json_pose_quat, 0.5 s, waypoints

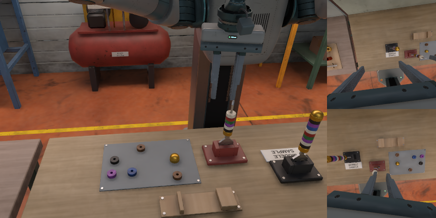R 494 -198 978, 0 0 -100, -25 -97 0, 34. L 533 113 1103, 0 0 -100, 0 -100 0, 128. Camera 1049 -417 1333, -81 10 -57, 13 99 0
{"right": {"position": [0.494, -0.198, 0.978], "rotation": [0.002, -0.992, 0.125, 0.001], "gripper": 0.034}, "left": {"position": [0.533, 0.113, 1.103], "rotation": [0.000, 1.000, 0.000, -0.001], "gripper": 0.128}}

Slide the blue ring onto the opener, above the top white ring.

{"right": {"position": [0.521, -0.375, 0.855], "rotation": [0.000, -0.992, 0.126, 0.002]}, "left": {"position": [0.533, 0.111, 1.103]}}
